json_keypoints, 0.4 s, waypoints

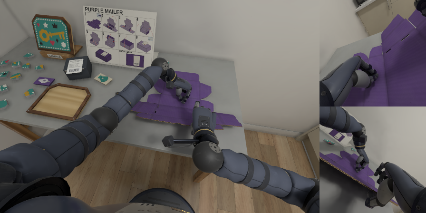R 434 -62 111, 46 1 -89, 89 1 46, 30, tips 16 16 107, 16 78 108, 6 44 74, -10 40 66, -22 39 60. L 594 -12 16, -16 -8 -98, -37 93 -2, 0, tips 15 -46 122, 24 -49 125, 5 -44 122, -10 -43 56, -22 -42 51. Base. Camera 119 14 602, 58 11 -81, 19 -98 0
{"right": {"points": [379.0, -62.6, 217.4, 411.7, -62.2, 99.3, 456.0, -61.6, 122.0], "thumb": [15.7, 15.8, 107.0], "index": [16.1, 77.6, 107.6], "middle": [6.1, 43.8, 74.3], "ring": [-9.8, 40.1, 66.1], "little": [-21.5, 39.1, 60.0]}, "left": {"points": [613.3, -2.3, 133.8, 589.9, -2.9, 15.7, 597.3, -21.5, 16.0], "thumb": [15.5, -46.3, 122.3], "index": [23.7, -49.0, 125.2], "middle": [5.2, -43.7, 121.6], "ring": [-9.8, -42.8, 56.1], "little": [-22.3, -41.6, 50.6]}, "base": [0.0, 0.0, 0.000]}

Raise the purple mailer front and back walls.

{"right": {"points": [364.4, -62.5, 187.4, 397.1, -62.1, 69.4, 440.8, -61.6, 91.7], "thumb": [16.0, 16.5, 106.9], "index": [16.1, 78.1, 108.4], "middle": [6.1, 43.8, 74.9], "ring": [-10.0, 40.3, 65.8], "little": [-20.8, 38.6, 59.9]}, "left": {"points": [612.8, -1.2, 120.8, 588.4, -0.2, 2.9, 595.7, -18.8, 2.9], "thumb": [19.8, -75.1, 105.6], "index": [18.6, -32.7, 117.1], "middle": [4.7, -34.4, 115.8], "ring": [-9.8, -42.9, 56.0], "little": [-22.1, -41.6, 50.4]}}
